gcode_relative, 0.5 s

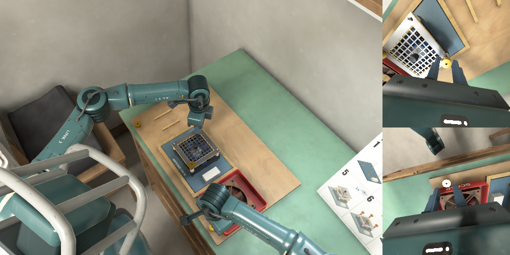R 303 -159 874, 0 0 -100, 42 91 0, 31. L 566 39 910, 1 -1 -100, 97 26 1, 29. Base. Camera 39 -272 1854, 45 30 -84, 51 -86 -3

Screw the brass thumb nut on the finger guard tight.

T2 G91 G1 X-0.3 Y-0.4 Z-0.2 A0.5 B-0.2 C-6.6 S17.6
